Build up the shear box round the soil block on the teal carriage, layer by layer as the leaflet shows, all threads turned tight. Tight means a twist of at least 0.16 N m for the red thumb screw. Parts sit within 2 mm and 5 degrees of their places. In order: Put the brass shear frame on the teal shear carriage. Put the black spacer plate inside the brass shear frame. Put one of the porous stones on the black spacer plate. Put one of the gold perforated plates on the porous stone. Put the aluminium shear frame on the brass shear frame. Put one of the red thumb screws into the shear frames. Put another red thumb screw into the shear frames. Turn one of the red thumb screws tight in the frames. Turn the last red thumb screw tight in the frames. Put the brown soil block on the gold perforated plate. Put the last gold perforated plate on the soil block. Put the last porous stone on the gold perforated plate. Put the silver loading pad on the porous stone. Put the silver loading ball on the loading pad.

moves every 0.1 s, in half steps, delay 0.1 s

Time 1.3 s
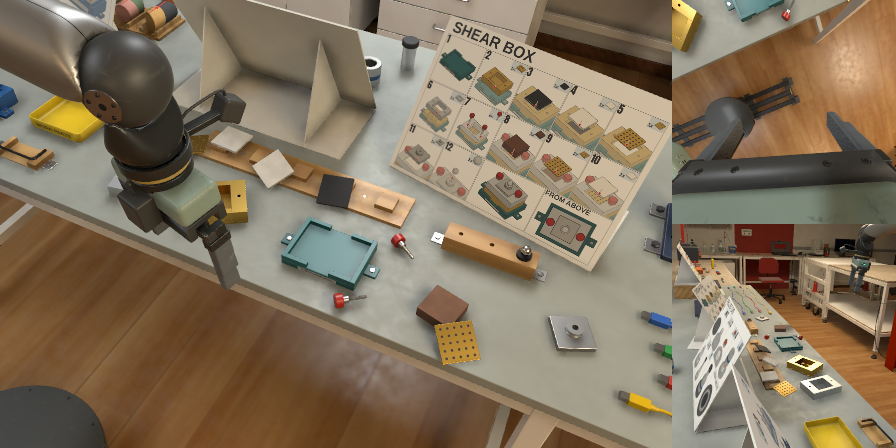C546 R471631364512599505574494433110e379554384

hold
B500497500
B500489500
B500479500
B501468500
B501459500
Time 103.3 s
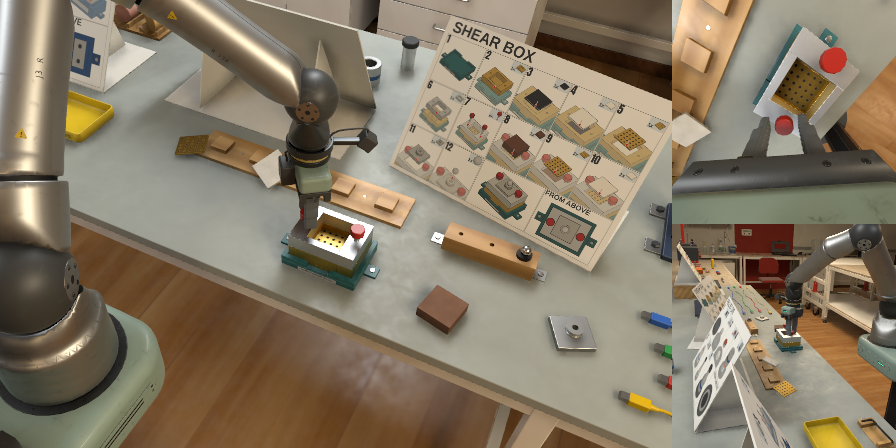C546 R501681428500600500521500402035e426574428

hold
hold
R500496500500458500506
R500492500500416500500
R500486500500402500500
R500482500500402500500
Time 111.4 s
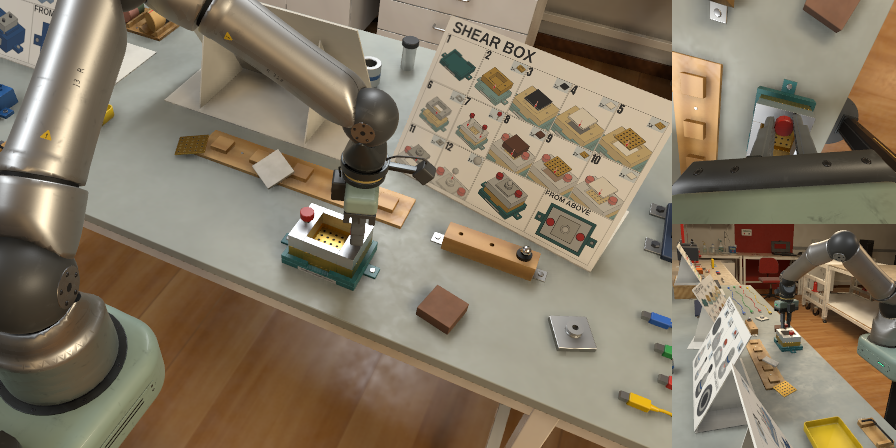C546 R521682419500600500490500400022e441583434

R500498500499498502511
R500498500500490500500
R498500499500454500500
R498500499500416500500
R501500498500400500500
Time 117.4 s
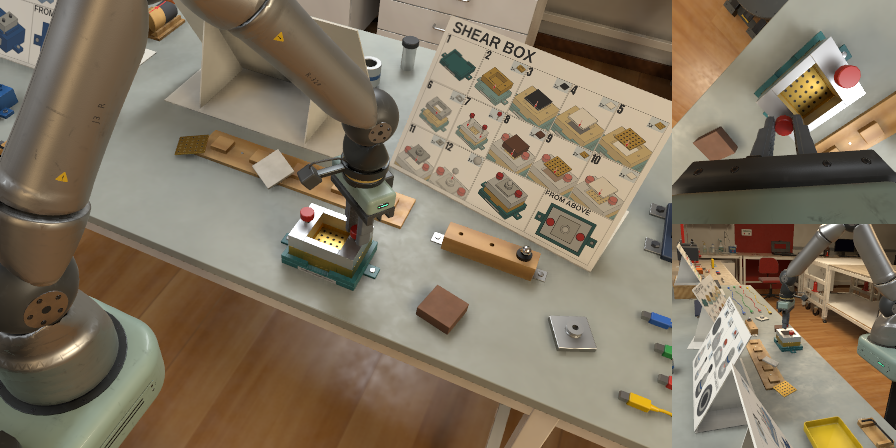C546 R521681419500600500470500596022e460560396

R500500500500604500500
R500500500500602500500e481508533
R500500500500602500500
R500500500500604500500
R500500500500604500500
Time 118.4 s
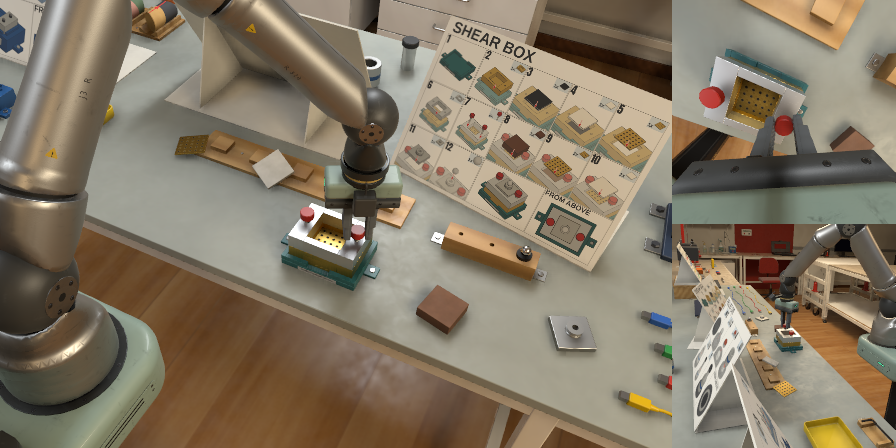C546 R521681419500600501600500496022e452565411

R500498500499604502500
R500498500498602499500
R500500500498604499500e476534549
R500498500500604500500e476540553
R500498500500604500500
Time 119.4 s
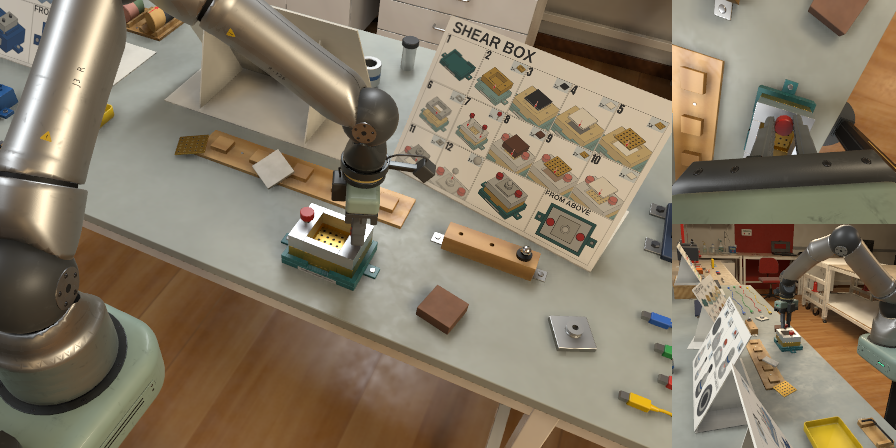C546 R521681419500600500496500400022e443579430

R500498500500500500500
hold
R500498500500500500511
hold
R498500499500490500500
R498502499500454500500
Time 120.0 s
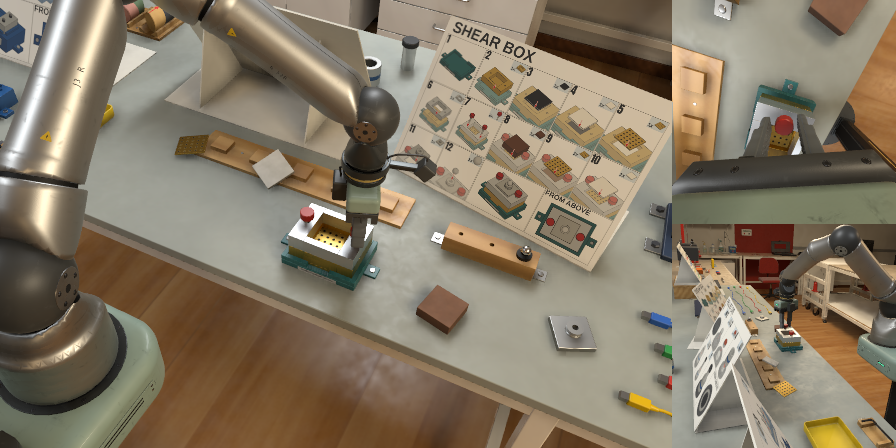C546 R521681419500600500496500400033e443579430

R501500498500416500500
R501500498500400500500
R500500500500396500500
R499500502500396500500
R500498500500396500500
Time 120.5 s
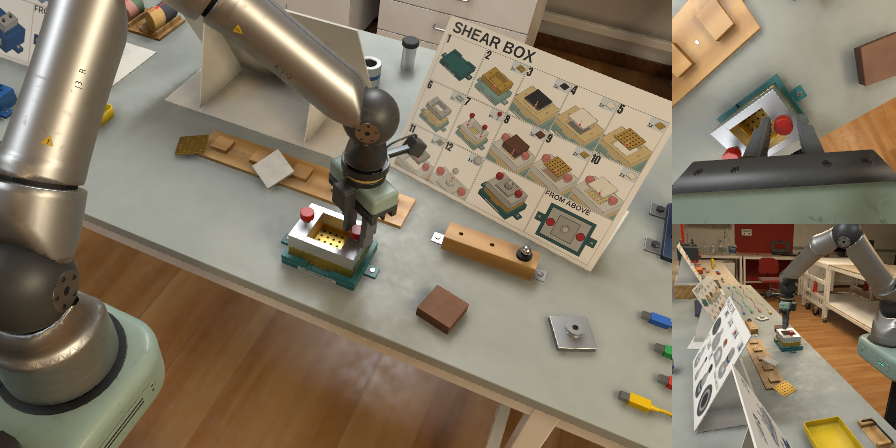C546 R521681419500600500573500431033e448571420

R500500500500396500500
R500500500500396500500
R500500500502396501500
R500498500502396501500
R500498500500396500500
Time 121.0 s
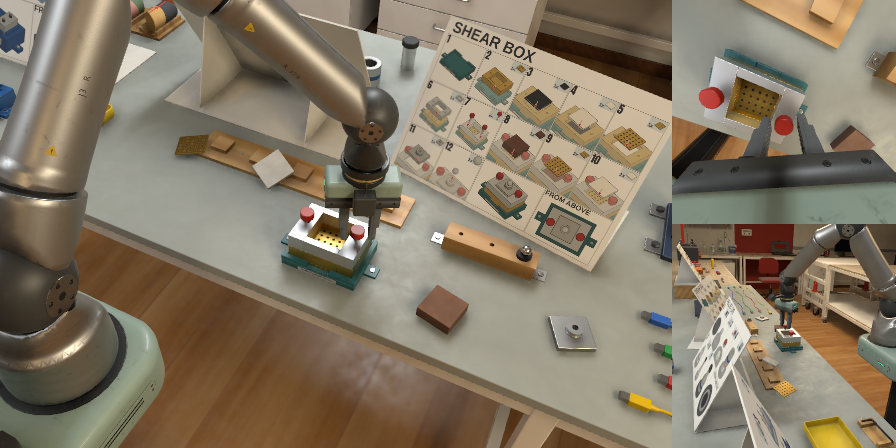C546 R521681419500600500599500515033e452566412

R500500500500396500500
R500500500500396500500
R501500498500396500500
R500500500500396500500
R500500500500396500500
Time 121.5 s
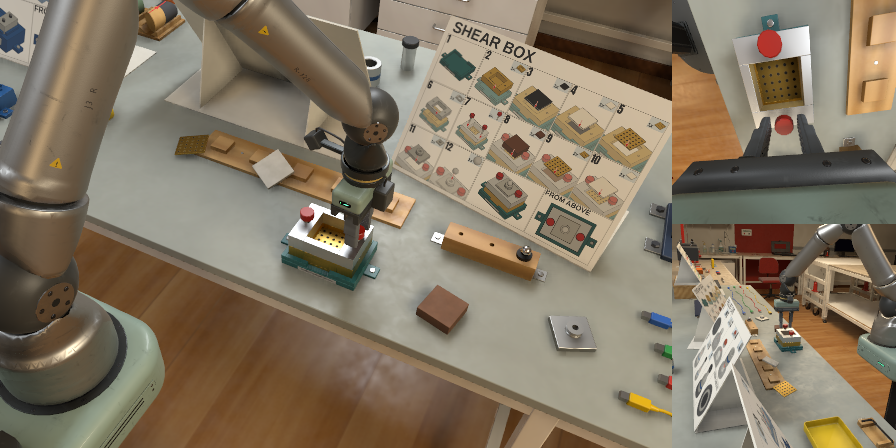C546 R521681419500600500530500595033e458561401

R500500500499396502500
R500500500499396502500
R500500500500396500500e511496479
R498500499502396501500
R500500500502396501500
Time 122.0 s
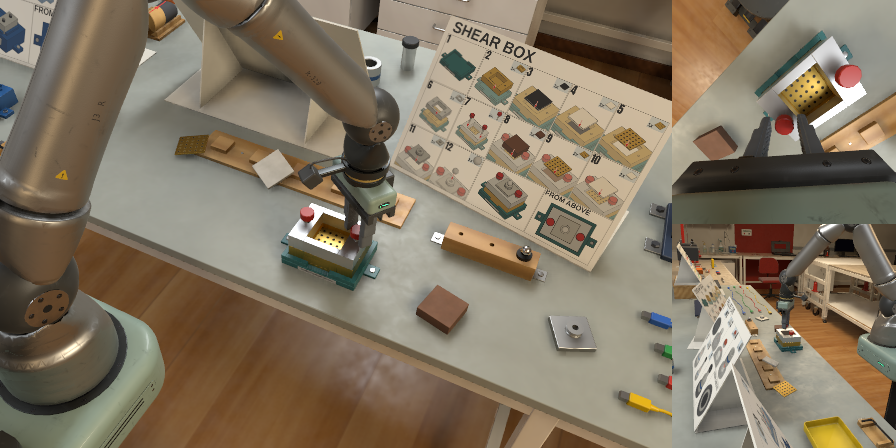C546 R521681419500600500443500582033e461560395

R503500499500396500500
R500498500500396500500
R499500502500396500500
R500500500500398500500
R500500500500396500500
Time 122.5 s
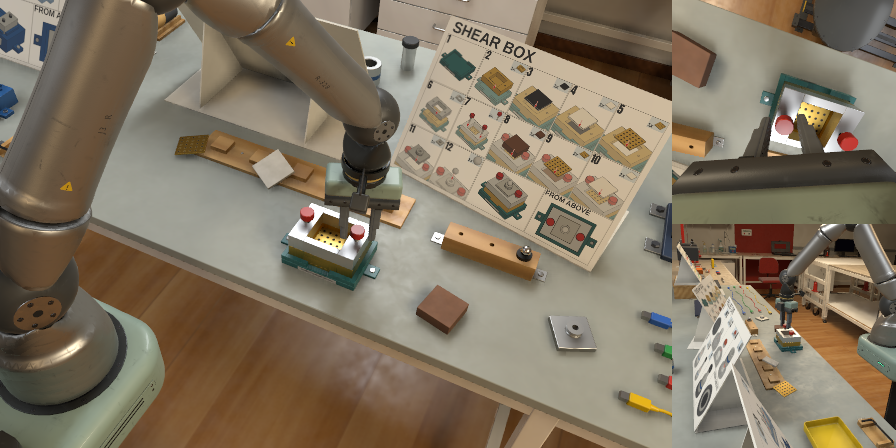C546 R521681419500600500401500485033e466559387

R500500500500396500500
R500500500500396500500
R500500500502396501500
R498500499502396501500
R500500500500396500500
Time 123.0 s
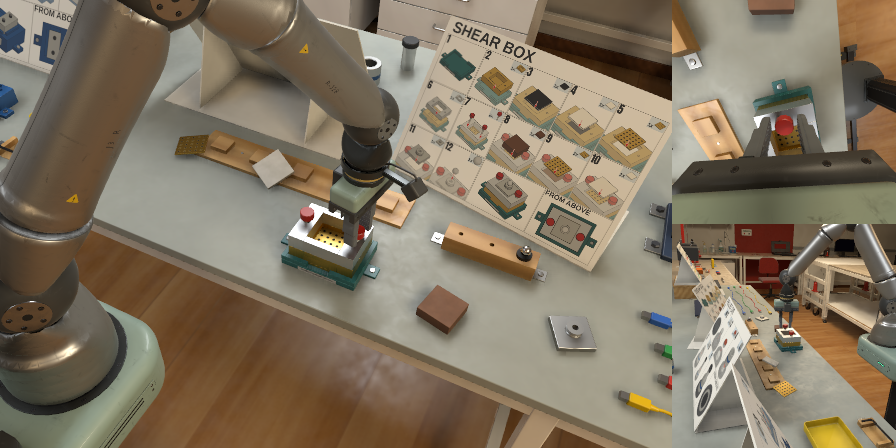C546 R521681419500600500452500413033e469559381

R500500500500396500500
R500500500500394500500
R500500500500402500500
R500500500500442500500e515506476
R501500498502482501500
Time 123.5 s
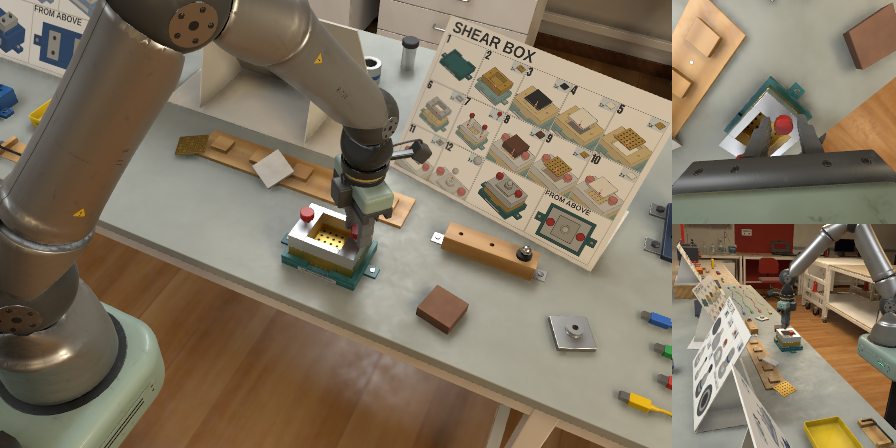C546 R521681419500600499552499414033e474561373

hold
R499500502500500500500
R499500502500500500467
R500500500500502500500
R501500498500510500500e504502493
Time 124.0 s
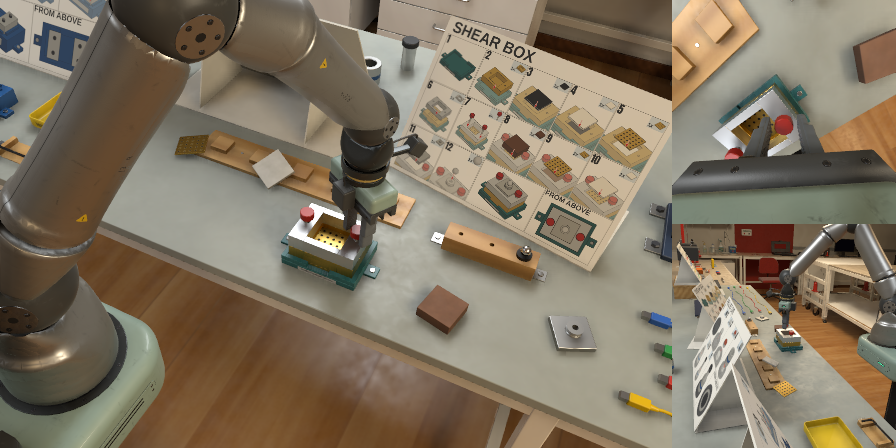C546 R521681419500600500555500416033e475561372

R501500498500546500500e501500498
R501500498500584500500
R501500498498600499500
R501500498498604499500
R501500498500604500500
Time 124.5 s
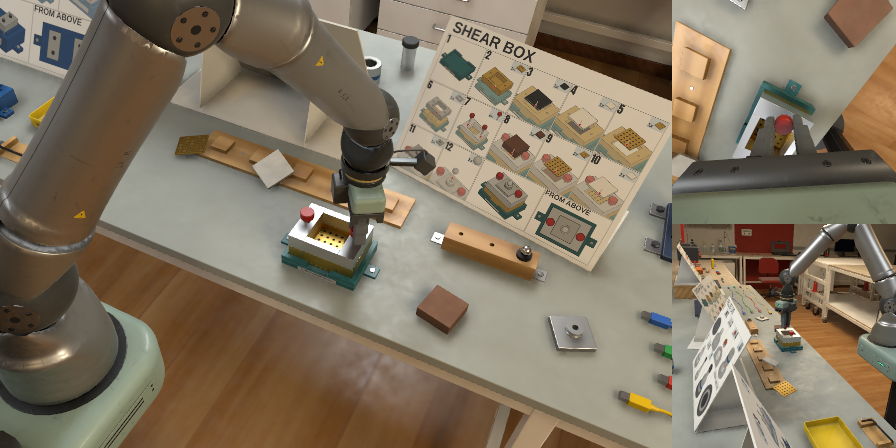C546 R521681419500600500503500400022e473560374

R501500498500604500500
R501500498498604499500
R501500498498604499500
R501500498500604500500
R501500498499604502500
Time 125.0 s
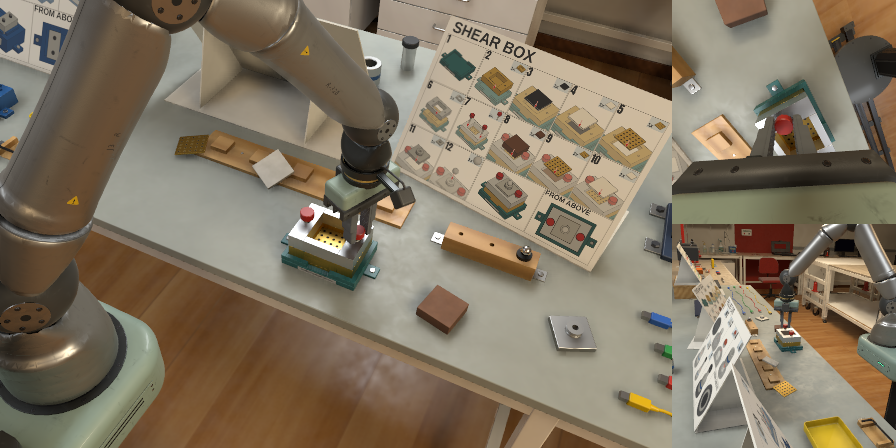C546 R521681419500600500412500453022e468559382

R501500498499602502500
R501500498497602501500
R501500498497604501500
R501500498500604500500
R501500498500604500500
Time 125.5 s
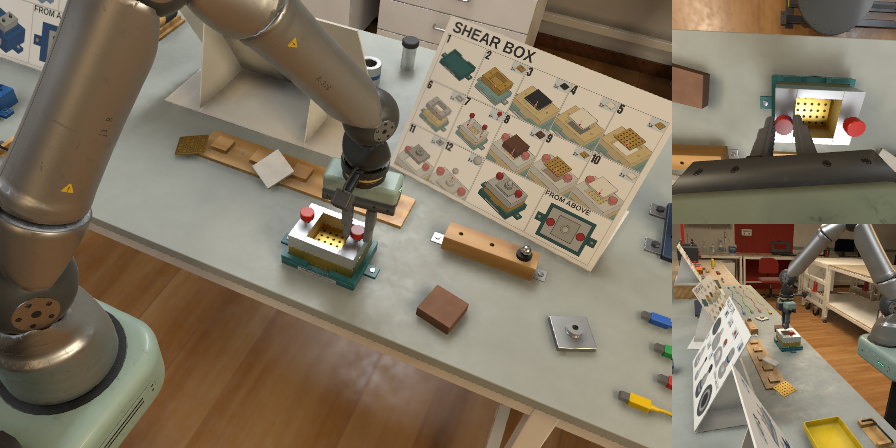C546 R521681419500600500408500540022e465559388

R501500498500604500500
R500500500500604500500
R500500500500604500500
R500500500500604500500
R500500500500604500500
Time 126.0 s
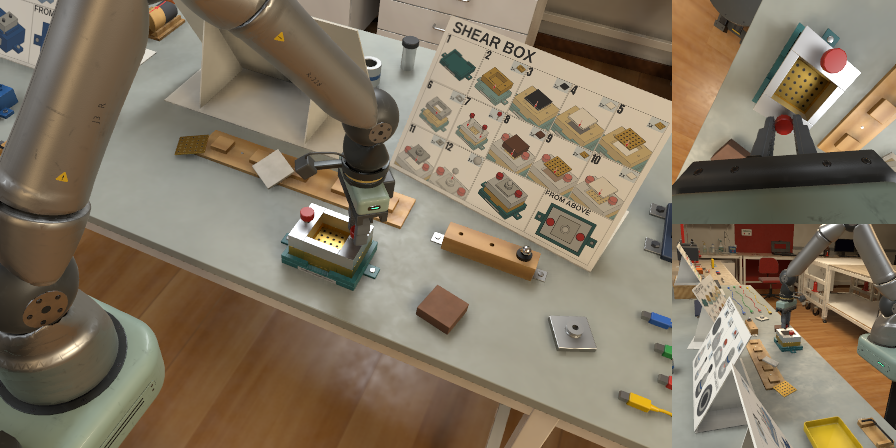C546 R521681419500600500485500599022e461560395

R500500500500602500500
R500500500500602500500
R500500500500604500500
R500500500500604500500
R500500500500602500500
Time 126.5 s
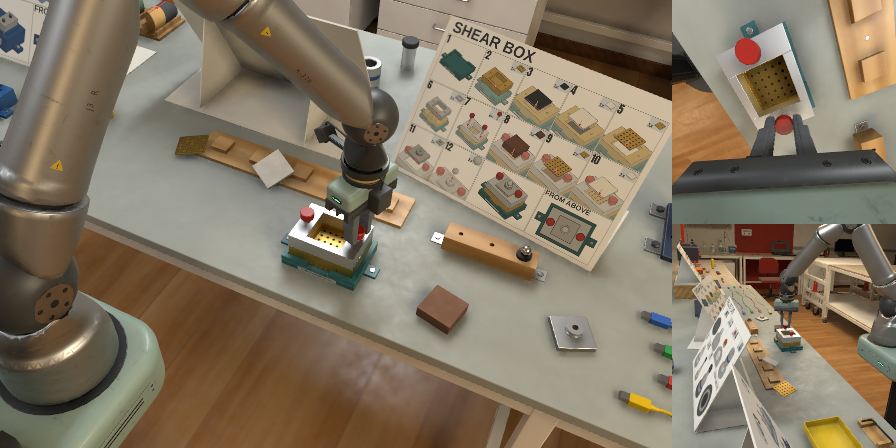C546 R521681419500600500576500565022e456562402

R500500500499602502500
R500500500499604502500
R500500500500604500500
R500500500500604500500
R500500500500604500500
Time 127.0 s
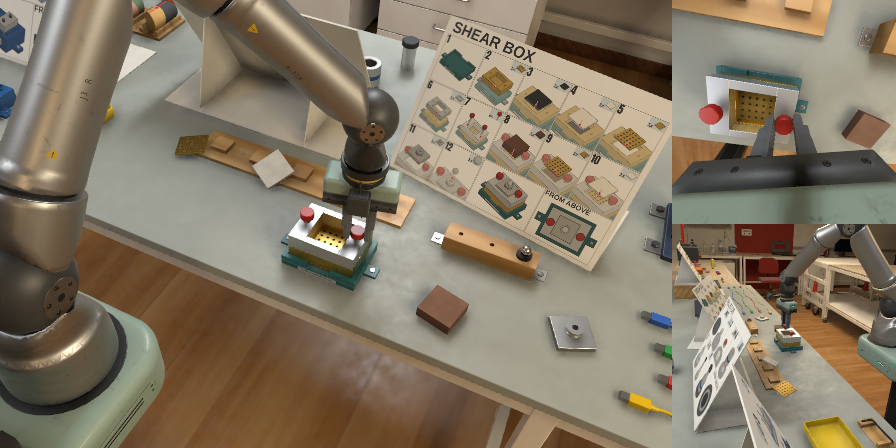C546 R521681419500600500596500471022e452565411

R500500500497602501500e477530547
R500500500497604501500
R500500500498604499500
R500500500498596499500
R500500500500558500500
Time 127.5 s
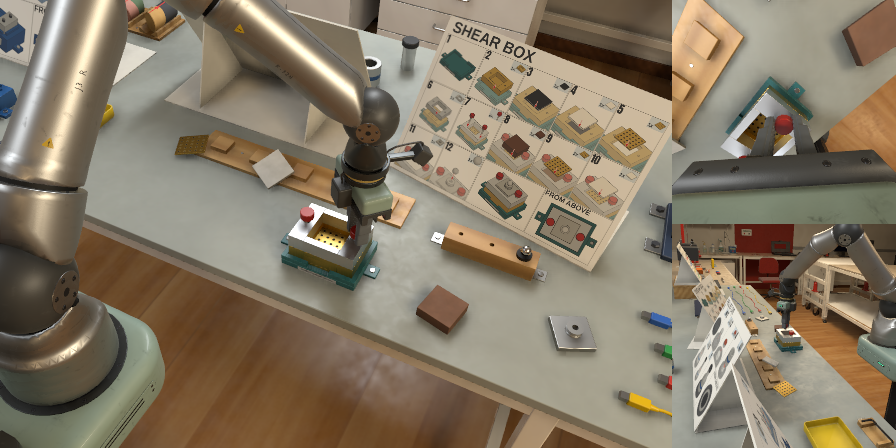C546 R521681419500600500526500404022e446573423

R500498500500520500500
hold
hold
hold
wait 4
R500498500500498500511
